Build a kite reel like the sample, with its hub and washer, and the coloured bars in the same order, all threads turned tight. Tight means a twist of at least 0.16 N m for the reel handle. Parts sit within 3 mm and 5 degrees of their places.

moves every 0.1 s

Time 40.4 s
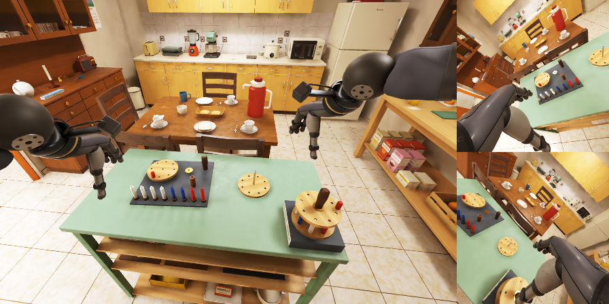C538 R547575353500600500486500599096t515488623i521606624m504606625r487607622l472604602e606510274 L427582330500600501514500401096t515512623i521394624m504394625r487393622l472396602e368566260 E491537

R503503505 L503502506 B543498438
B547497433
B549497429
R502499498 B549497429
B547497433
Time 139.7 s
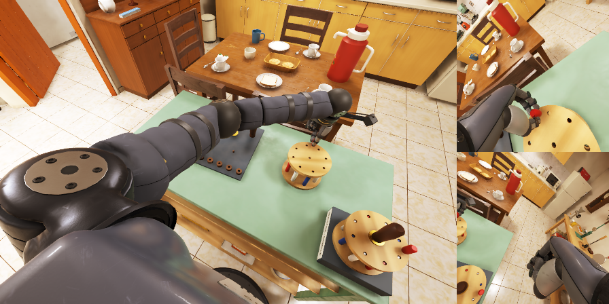C553 R624569276500600500563500577000t521544580i518548625m506544575r490540566l477539560e606504177 L577638361487597481458478412009t515465624i524439625m505442624r490457556l478458551e492583333 E539552

hold
hold
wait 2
L500501500
L500503500500501500500
L499506500i497515495m501506497
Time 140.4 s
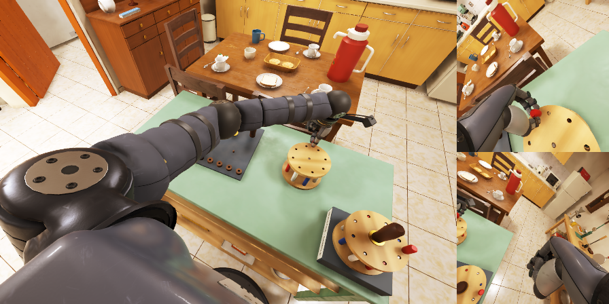C553 R624569276500600500563500577000t521544580i518548625m506544575r490540566l477539560e606504177 L577639361487597481457478412009t515465624i524439625m505442624r490457556l478458551e492584333 E539552

L499508500
L500509500
L500507499
hold
L499501500t502483493i497514494m500506497
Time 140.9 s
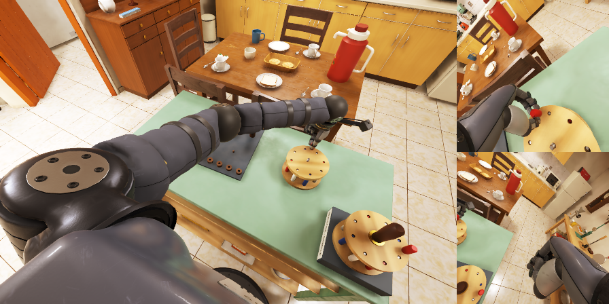C553 R624569276500600500563500577000t521544580i518548625m506544575r490540566l477539560e606504177 L577643361487597482457478412010t515465624i525439626m506442624r490457556l478458551e492585332 E539552

L500500500
hold
Lt502480493i496514495
Lt503478491i496515494m500507497
Lt503477491
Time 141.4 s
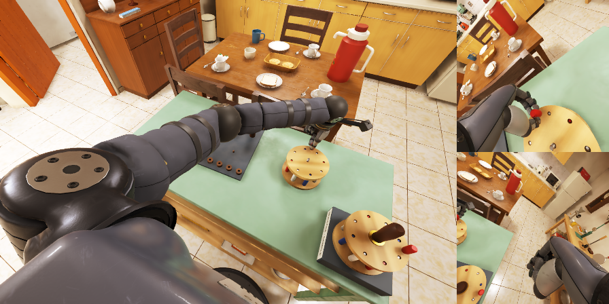C553 R624569276500600500563500577000t521544580i518548625m506544575r490540566l477539560e606504177 L577643361487597482457478412010t515465624i523439625m506442624r490457556l478458551e493585332 E539552

hold
Lt502483494i498512496m500505498
Lt501494498i500504499m500502499
L499498500t500501500i500499500m500499500
Lt500502500i500498500m500498500
L500496500t500503500i499497500m500496500
L500489500t500504500i500496500m500495500
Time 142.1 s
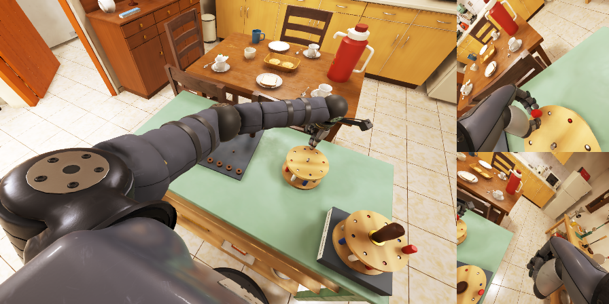C553 R624569276500600500563500577000t521544580i518548625m506544575r490540566l477539560e606504177 L577642361487597481457478412015t515468624i523436626m506440624r490457556l478458551e493585332 E539552

L498483501t500504500m500495500r500501502l500501501
L485485507t500512500i500489500m500488501r501503503l500500503e483494511
L469491515501500499500t500513500i500489500m500486501r500501505l500501503e468498516
L457497521502501498500r500501504l501502506e454502517
L451500524503502497500r499499505
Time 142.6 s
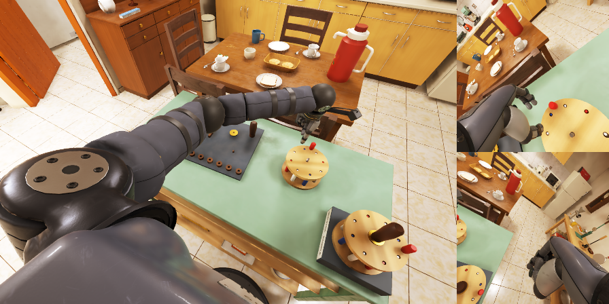C553 R624569276499600500563500577000t521544580i518548625m506544575r490540566l477539560e606504177 L565636367489598483457480412043t515482624i523424626m506425625r490459560l478460555e480584339 E539552

L449501525503501497500r500501505l500500503
L450501524503501498500r500501504l500500502
L451501524503501498500
L451502524503501498500e452494503
L450502525503501498500r500500501l501500501
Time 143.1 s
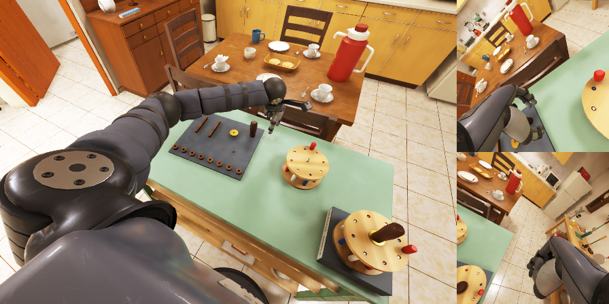C553 R624569276499600500563500577000t521544580i518548625m506544575r490540566l477539560e606504177 L538637381493599490454488412046t515484624i523423626m506423625r490460565l478461559e452584343 E539552

L449503524502502498500
L450506524503502498500
L452511523503501498500
L456520522504501498500
L461529519504501497500
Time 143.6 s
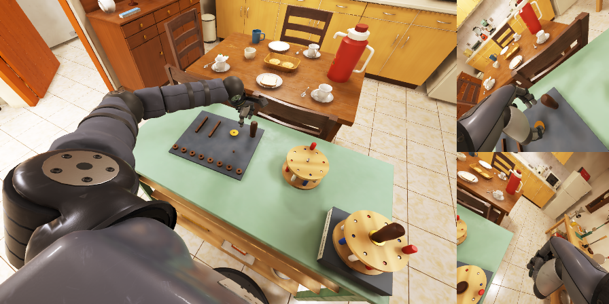C553 R624569276500600500563500577000t521544580i518548625m506544575r490540566l477539560e606504177 L512642395497600496451495413046t515484624i523423626m506423625r490460566l479461559e430581339 E539552

L473536513503501497500
L485538507502501498500
L494531502e502508497
L499520500501500500500
L501509500
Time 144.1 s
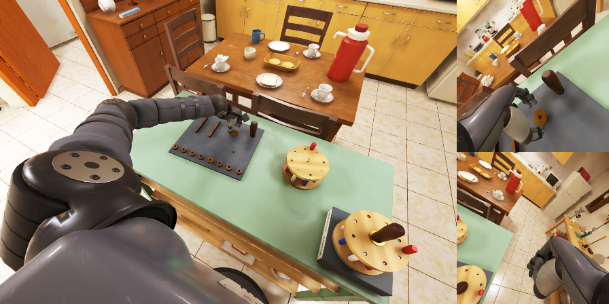C553 R624569276500600500563500577000t521544580i518548625m506544575r490540566l477539560e606504177 L504659399500600499450500414046t515484624i523423626m506423625r490460566l479461559e427585336 E539552

hold
hold
hold
hold
hold
L499501499
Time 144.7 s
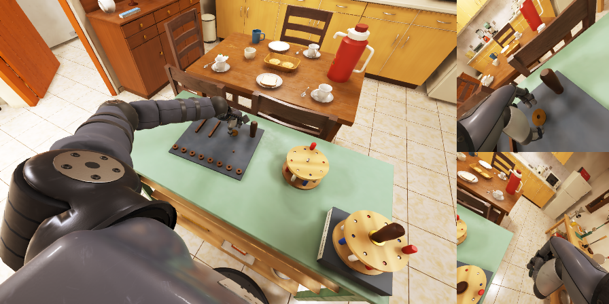C553 R624569276500600500563500577000t521544580i518548625m506544575r490540566l477539560e606504177 L504660399500600500450500414046t515484624i523423626m506423625r490460566l479461559e427586336 E539552

L498503499t500496500i500505500m500504500
L498508499t500495500m500505500
L499512500i500506500
L500509500t500496500i500505500m500505500
Lt500497500
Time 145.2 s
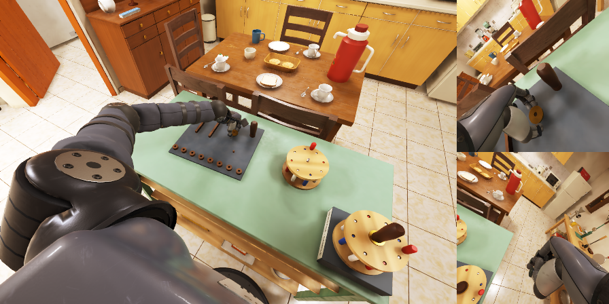C553 R624569276500600500563500577000t521544580i518548625m506544575r490540566l477539560e606504177 L503664399500600500450500414036t515479624i523429626m506428625r490460566l479461559e428587336 E539552

Lt500497500
Lt500498500
Lt501494499i500504499m500502499r500500498l500500498
Lt501492499i500505499m500503499r500500497
Lt501491499i500506499m500504499l501500497
Lr500500497
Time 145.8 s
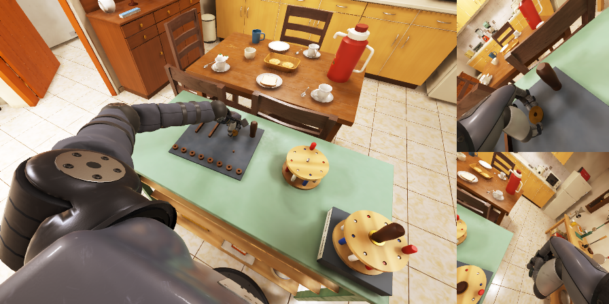C553 R624569276500600500563500577000t521544580i518548625m506544575r490540566l477539560e606504177 L503664398500600500450500414032t515477624i524430626m506431625r490460564l479460557e428587336 E539552

L500498500i499507499m500504499r500500497l501499498
L500492500i499506499l500500498
L501483499500501500500t501493499m500503500r500500497l500500498
L503471498500502500500t501494499i499504499m500501500l500500498
L506461496500503500500t501496499r500499498
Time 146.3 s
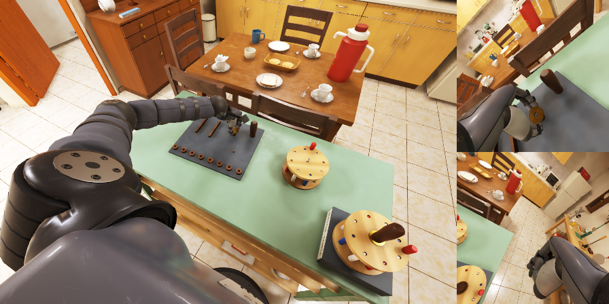C553 R624569276500600500563500577000t521544580i518548625m506544575r490540566l477539560e606504177 L504656398500600500448500414032t515478625i524431626m506432625r490460560l479460554e426584336 E539552

L513458490500504500500t500497499i499503499l500499500
L521459484500504500500m500500499r500499501l500500501
L529467477500504500500t500495499r500499502l500500502e507492506
L535476473500504500500t501491498i500504499m500502499r500499501l500500501e514497507
L539486471499504500500t501490498i500505499m500503499r500499498l500500499e520504506
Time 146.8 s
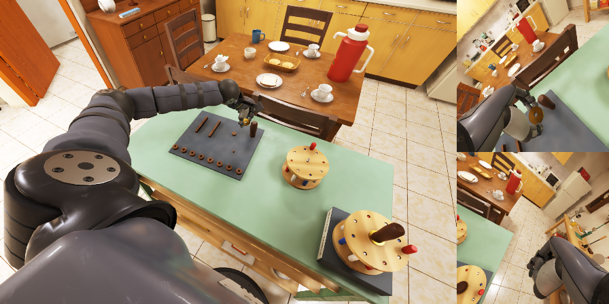C553 R624569276500600500563500577000t521544580i518548625m506544575r490540566l477539560e606504177 L517637388500600500442500418032t515478624i524431625m506431625r490459561l478460555e427579339 E539552

L541492470499504500500l500499498e524509505
L541496469500504500500i499506499e527509505
L541499469500504500500r499499498l501499498
L541500468500504500500r499499498l500499498
L541500468500503500500
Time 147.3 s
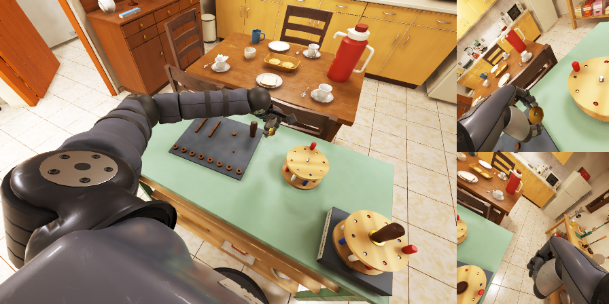C553 R624569276500600500563500577000t521544580i518548625m506544575r490540566l477539560e606504177 L539635371500600500436500423032t515477624i524431626m507431625r490458557l478458552e443585341 E539552

L541500469500503500500
L541501469500504500500
L540502469500504500500e537507497
L539503469500504500500e537505496
L537506472500504499500e534507493
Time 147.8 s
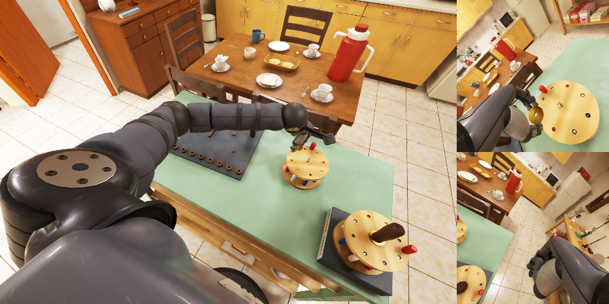C553 R624569276500600500563500577000t521544580i518548625m506544575r490540566l477539560e606504177 L561636354500600500431500427032t515477624i524431626m507431625r490457557l478458551e463590340 E539552

L531510476e530508491
L518513486500501500500
L506513495
L500508499
hold
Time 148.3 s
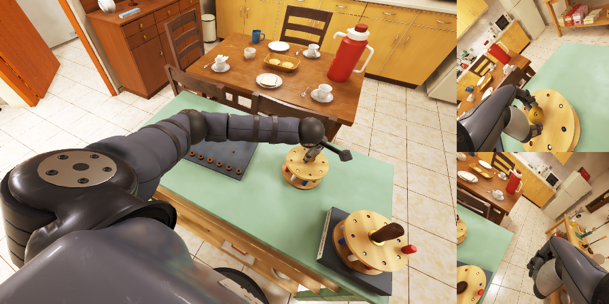C553 R624569276500600500563500577000t521544580i518548625m506544575r490540566l477539560e606504177 L570642347500600500429500429032t515477624i524431626m507431625r490457557l478458551e471593336 E539552

hold
L500500500
hold
hold
hold
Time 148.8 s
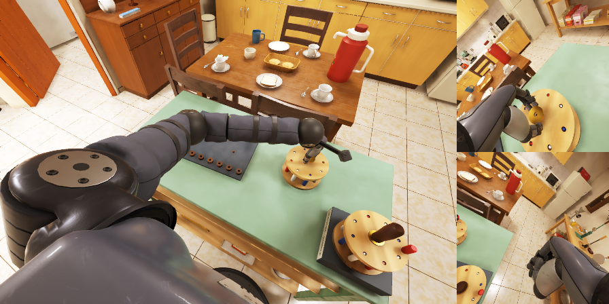C553 R624569276500600500563500577000t521544580i518548625m506544575r490540566l477539560e606504177 L570642347500600500429500429032t515477624i524431626m507431625r490457557l478458551e471593336 E539552

L499501501499500499500
L500503501498500498500t502491499m500503500r500499499
L500505501499500498500
L500506500
L499506500
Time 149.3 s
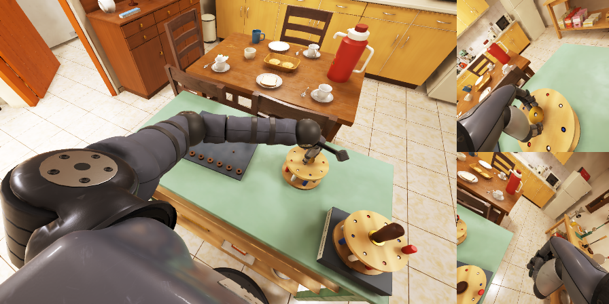C553 R624569276500600500563500577000t521544580i518548625m506544575r490540566l477539560e606504177 L570644347502600498429500429031t516477624i524431626m507431625r490457556l478458551e470594336 E539552

L500505499t501492498
Lt501493499m500502500r500501501
L500501500t501494499i499505499l501501501
Lm500501500r500501502
Lt501494499l501501502
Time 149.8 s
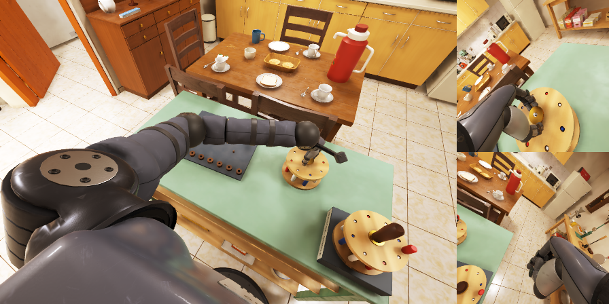C553 R624569276500600500563500577000t521544580i518548625m506544575r490540566l477539560e606504177 L570646347502600498429501429032t516478624i523431626m507432625r490458557l478459552e470595336 E539552

hold
Li500504499r500500501
Lt500494499
hold
Lt500495499
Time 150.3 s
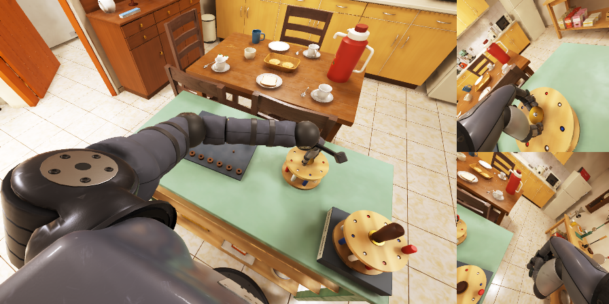C553 R624569276500600500563500577000t521544580i518548625m506544575r490540566l477539560e606504177 L570646347502600498429501429032t516478624i524431626m507432625r490458559l478459553e470595336 E539552

L500500500t500498500i500501500
L500499500t500501500i500499500m500499500
Lt500502500i500497500m500498500
L500497500t500503500i500496500m500496500
L500491500t500504500i500495500m500495500
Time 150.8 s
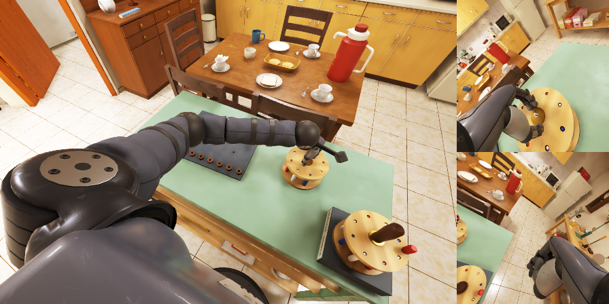C553 R624569276500600500563500577000t521544580i518548625m506544575r490540566l477539560e606504177 L570645347502600498429500429038t515481625i524427626m507429625r490458559l478459553e470595336 E539552

L499485501t500503500i500495500m500494500r500501503l500500502
L493481508r500502503
L485481516t500499500i500499500m500498500r500502504
L476487526t500499500r500502503l500500502
L469493533500499501500r500500502e472488509
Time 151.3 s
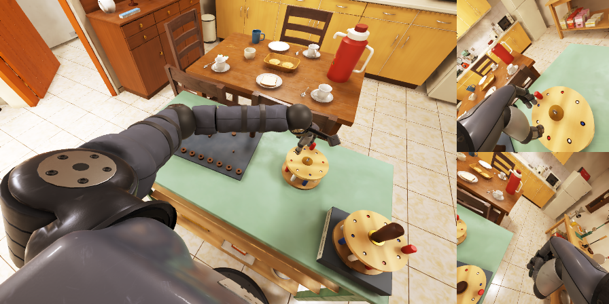C553 R624569276500600500563500577000t521544580i518548625m506544575r490540566l477539560e606504177 L562636356502600499430500429043t515482624i524424626m507424625r490461563l478459556e464591339 E539552

L466497536r500500502e470488508
L466498537l500500502e470489506
L466499537r500500502
L466499537501499501500
L466501536l501502502
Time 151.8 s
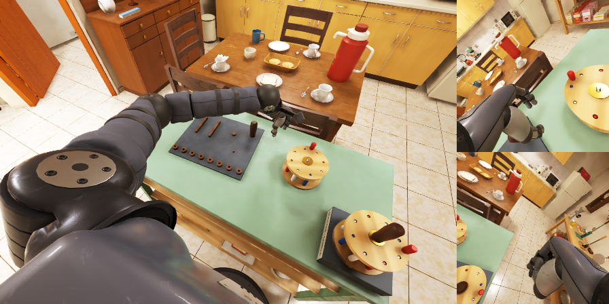C553 R624569276500600500563500577000t521544580i518548625m506544575r490540566l477539560e606504177 L543635376501600499430500428043t515482624i524424626m507424625r490460566l478459558e448585342 E539552

L467501536
L466502537500499500500l501501500
L467503536l501500500
L472506530501499501500
L479509523e493496500
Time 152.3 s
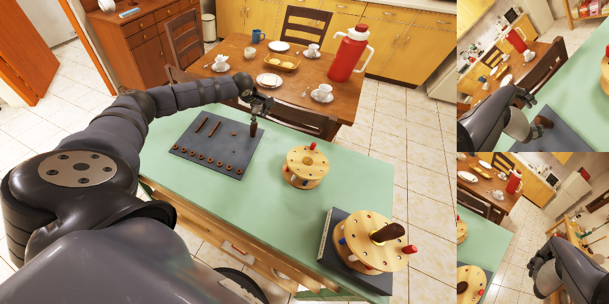C553 R624569276500600500563500577000t521544580i518548625m506544575r490540566l477539560e606504177 L527638395500600500431500427043t515482624i524424626m507424625r490460566l479461559e439582342 E539552

L488512512
L496512504
L500509500
hold
hold
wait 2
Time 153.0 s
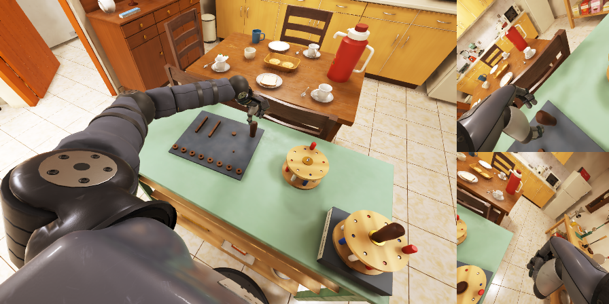C553 R624568276500600500563500577000t521544580i518548625m506544575r490540566l477539560e606504177 L525642397500600500432500427043t515482624i524424626m507424625r490460566l479461559e438582341 E539552

L500501499
L500503499
L500509499
L500513499
L500514500
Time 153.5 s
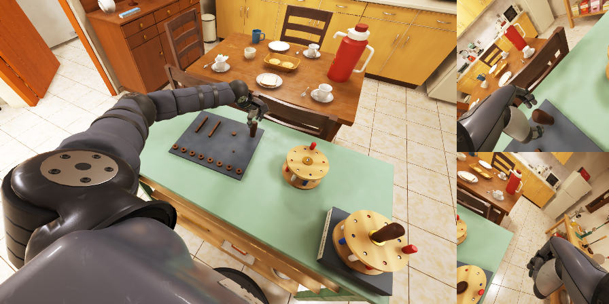C553 R624569276500600500563500577000t521544580i518548625m506544575r490540566l477539560e606504177 L525646396500600500431500427043t515482624i524424626m507424625r490460566l479461559e439584341 E539552

L499513501t500496500i500505500m500505500
L499512500t500492500i500509500m500508500
L500510500t500494499i499503499m500503499
Lt500498500i500504500m500503500
Lt500496500i500505500m500505500
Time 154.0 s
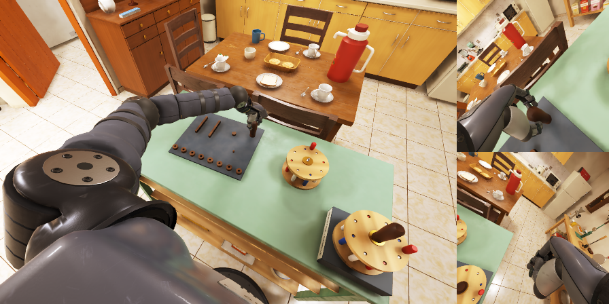C553 R624569276500600500563500577000t521544580i518548625m506544575r490540566l477539560e606504177 L525651397500600500432500427031t515476624i524430625m507430625r490460566l479461559e440586340 E539552

L500500500t500497500i500504500m500504500
Lt500496500i500504500m500504500
Lt500496499m500501499
Lt501490497i499506498m499504498r500499498l500500498
Lt501484495i499509497m499507497r500500497
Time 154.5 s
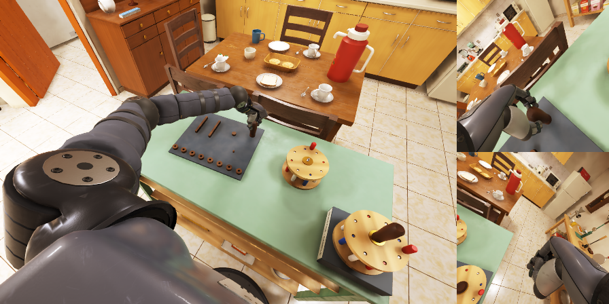C553 R624569276500600500563500577000t521544580i518548625m506544575r490540566l477539560e606504177 L525651397500600500432500427025t515474624i524434625m506433625r490460565l479461559e440586340 E539552

Lt501484495l500500497
Li499509498m500507498r500500497
R502499498 Lt502485496r500500497l501500498
R508498493502502499500 Lr500500497l501499498
R516498486503503497500 Lr500500497l501499498
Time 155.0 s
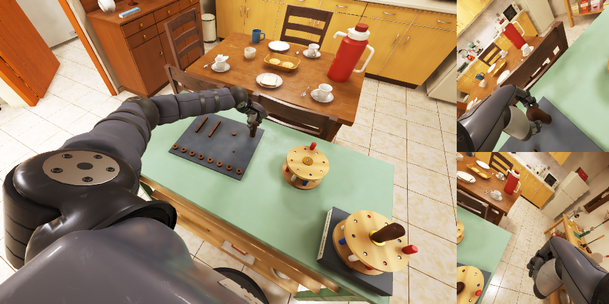C553 R627568274501600502565498576000t521544580i518548625m506544575r490540566l477539560e606504175 L525651397500600500432500427024t515473624i524434625m506434625r490460561l479460555e440586340 E539552

R522498479505504496500 Ll500500498
R527499474506505496500e499515469 Lr500499497l500500498
R528501470507506496500e498520465
R526504470508506495500e499529462
R522509473510505495500e500537463 Lr499499499l500499498
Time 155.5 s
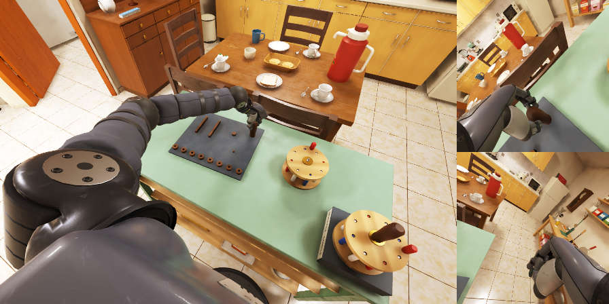C553 R641569259510598515571482568000t521544580i518548625m506544575r490540566l477539560e606515158 L525651397500600500432500427024t515473624i524434625m506434625r490459558l479460553e440586340 E539552

R516514479511503496500e501544466
R509517488511500497500e502548473
R500519499511498497500e504552482 Li498509497r500499499l500499499
R491518510512496497500e506557491 L500500500
R483515521512493497500e508555499
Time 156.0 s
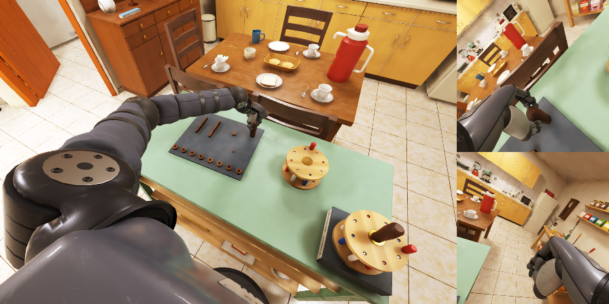C553 R642578259514592537567463564000t521544580i518548625m506544575r490540566l477539560e607543145 L525651397500600500432500427024t515473624i524434625m506434625r490458556l478458551e440586340 E539552

R477510529512491497500e509551508
R472506533512490497500e508546513
R468499535512490496500e508539519
R468496533510490496500e508532520
R471494528508491496500e507524520
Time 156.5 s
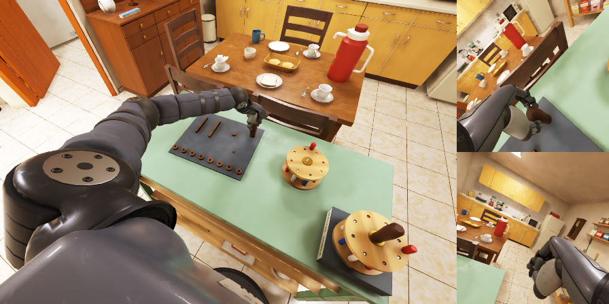C553 R626578278512581557552446566000t521544580i518548625m506544575r490540566l477539560e612567153 L525651397500600500432500427024t515473624i524434625m506434625r490458556l478458551e440586340 E539552

R476494522507493497500e506515516
R483495514505495498500
R491497507
hold
hold
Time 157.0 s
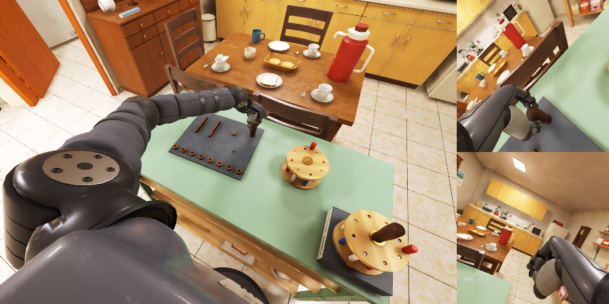C553 R620576283510577563546441566000t521544580i518548625m506544575r490540566l477539560e614572159 L525651397500600500432500427024t515473624i524434625m506434625r490458556l478458551e440586340 E539552

hold
hold
R495504503 L500491500
R488510508501499499500 L500482499500499500500
R479517515501499497500 L502475498500492500500
R472522520501499497500 L505473495500485500500
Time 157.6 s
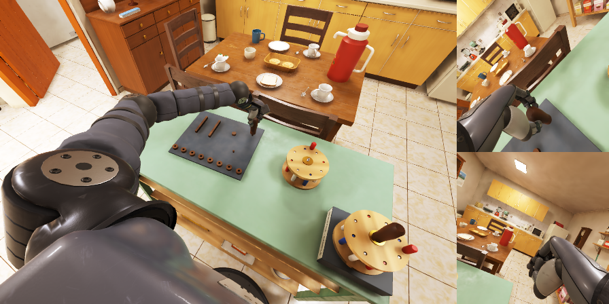C553 R615580287511577563545439566000t521544580i518548625m506544575r490540566l477539560e614579163 L525644396500600500435500424024t515473624i524434625m506434625r490458556l478458551e439584341 E539552

R467526523501499497500 L510477489500482500500
R465528524501499496500 L516483483500481500500e513498503
R464529525501499496500 L521488478500481500500e520502502
R464529525501499496500 L523490475500481500500
R464530524501500496500 L523492474499481500500
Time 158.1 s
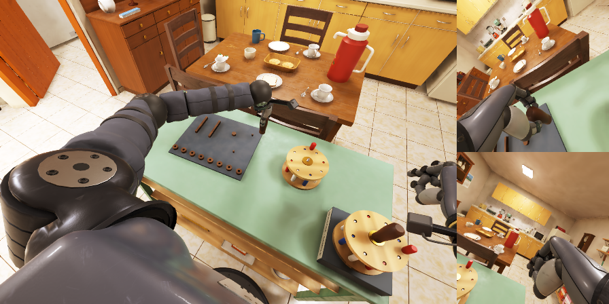C553 R597596301515575565539435565000t521544580i518548625m506544575r490540566l477539560e606603181 L534636386500600500466500406024t515473624i524434625m506434625r490458556l478458551e447585342 E539552

R463529524501499496500e474535529 L524491475500481500500
R464529525501499497500e473530526 L524491474500481501500
R464529525502499497500e470528525 L524491474500481501500
R464530525502499496500 L523491474500481500500
R465530525501499496500 L523492474500481500500
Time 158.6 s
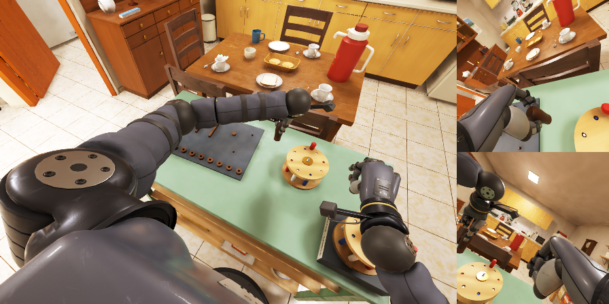C553 R577612315519572567534431564000t521544580i518548625m506544575r490540566l477539560e590620196 L547631372500600500502500400024t515473624i524434625m506434625r490458556l478458551e466589340 E539552

R466530525501499496500 L523491475500481500500
R467532525501499495500e469516518 L524491475499482500500e542498489
R470534525502498495500e471512517 L524491474499482501500e542496487
R475536526502498496500e472511516 L523491474500481501500e542495485
R482537524501499497500e475508515 L524492474500481500500e539481490
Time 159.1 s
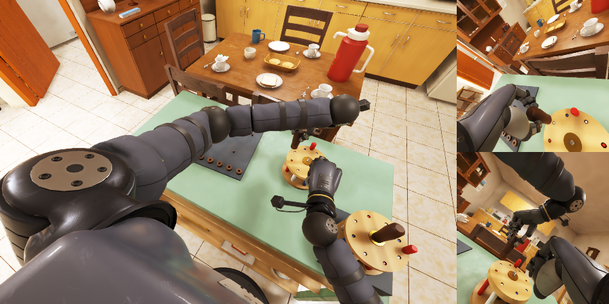C553 R561630329524568569526427563000t521544580i518548625m506544575r490540566l477539560e573628206 L559626358500600500537500407024t515473624i524434625m506434625r490458556l478458551e489588333 E539552

R489534521501499497500e480505514 L523492475500482500500e537463496
R497526515e488502509 L520494478500481500500e535461495
R503518509500500499500e495501505 L517498481500482500500e531471489
R504508503 L511505488500487500500e521483490
R502502500 L505511495499493500500e511492494
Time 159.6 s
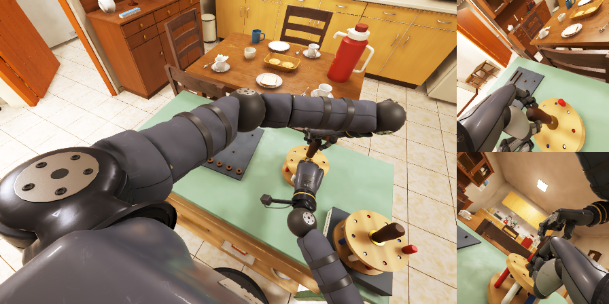C553 R559643337526567569524426563000t521544580i518548625m506544575r490540566l477539560e567630211 L569625347500600501564501423024t515473624i524434625m506434625r490458556l478458551e505573328 E539552

L501509499499497500500
hold
hold
hold
hold
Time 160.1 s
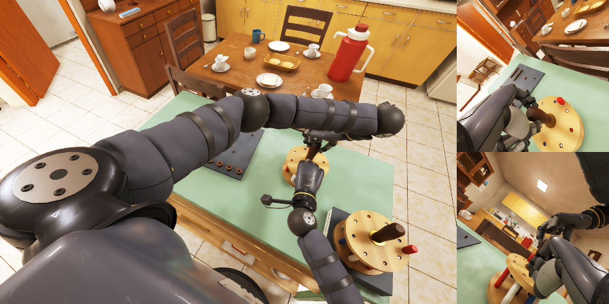C553 R559643336526567569524426563000t521544580i518548625m506544575r490540566l477539560e567630211 L570627347500600500566500425024t515473624i524434625m506434625r490458556l478458551e507572327 E539552

hold
R500502500 L500501499500500501500
R501505499 L501503499499500502500e504496497
R501506499 L501504499e504495498
R501506499 L501504499e502497499
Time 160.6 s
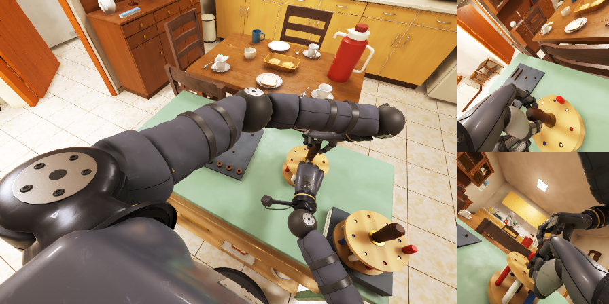C553 R559644336526567569524426563000t521544580i518548625m506544575r490540566l477539560e567630210 L570628347498600499566501425024t515473624i524434625m506434625r490458556l478458551e508571327 E539552

R500504500 L500504500e501499500
R499503500 L500503500
R499503500
R500503500
L500500500
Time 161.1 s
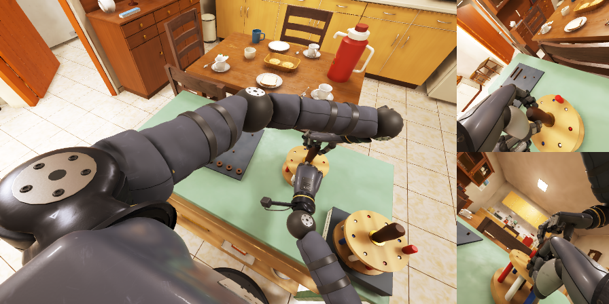C553 R559646336526567569524426563000t521544580i518548625m506544575r490540566l477539560e566630210 L570630346498600499566501425024t515473624i524434625m506434625r490458556l478458551e509571326 E539552

R500501499
R500501499
R500501500
hold
hold
